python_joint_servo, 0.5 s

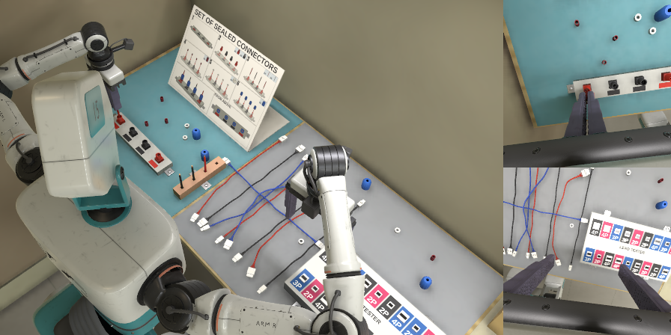R joints 128 63 -94 107 -63 113 -131, 370 -315 235, 0 0 -100, 0 -100 0, 128. L joints 104 83 -89 109 96 -103 21, 377 432 97, 0 0 -100, -10 -99 0, 4. Torso joints 249. Base. Camera -153 -602 1278, 43 39 -81, 67 -74 0
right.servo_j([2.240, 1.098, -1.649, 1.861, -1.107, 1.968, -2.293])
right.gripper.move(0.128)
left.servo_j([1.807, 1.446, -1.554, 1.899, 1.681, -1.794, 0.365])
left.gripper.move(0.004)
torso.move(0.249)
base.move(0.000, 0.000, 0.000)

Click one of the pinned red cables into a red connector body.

right.servo_j([2.240, 1.093, -1.649, 1.857, -1.107, 1.968, -2.293])
left.servo_j([1.777, 1.454, -1.569, 1.905, 1.665, -1.754, 0.359])
left.gripper.move(0.000)
